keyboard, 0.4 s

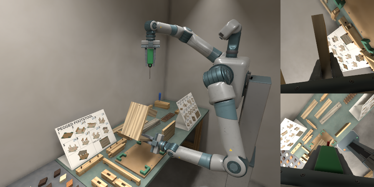R 73 155 1179, 1 100 1, 100 -1 -3, 42. L 7 641 1001, -80 0 60, -30 87 -40, 18. Base. Camera 823, 0 31 95, 100 -1 0

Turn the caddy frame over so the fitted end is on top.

R> x10 L> a11 f3 s16 k13 j9 x18
